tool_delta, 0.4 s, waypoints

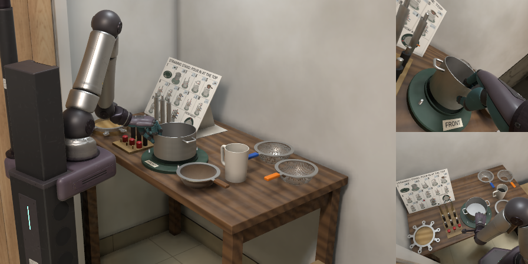R -160 838 2058, 40 91 10, 89 -41 20, 0, tips 14 39 124, 23 52 125, 6 55 126, -10 43 56, -22 41 51. Base. Camera 937, 0 36 93, 100 -1 0

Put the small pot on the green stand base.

R500495511499500500500t504520492i499491496m500490495r500500500l501500500 B500500500
